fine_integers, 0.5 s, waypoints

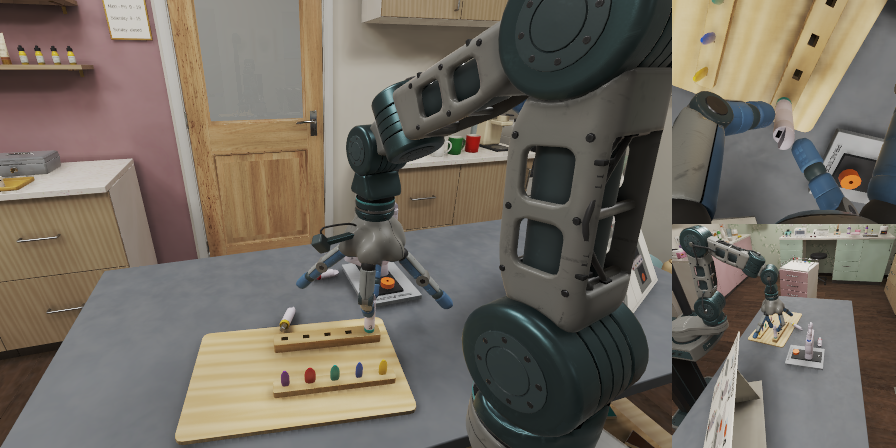R 502 103 954, 0 0 -100, 87 -49 0, 29, tips 0 -24 158, 124 0 138, 0 24 157, -124 0 138. Base. Camera 35 297 1322, 88 -25 -41, -27 -96 0
50201,10303,95434,27111,15815,-12,2881,0,-2410,15761,12355,0,13844,0,2371,15706,-12398,0,13818,0,0,0

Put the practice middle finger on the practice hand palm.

50111,10302,95477,27106,15814,15,1706,0,-1690,15769,12329,0,13866,0,1804,15732,-12359,0,13825,-1,0,1
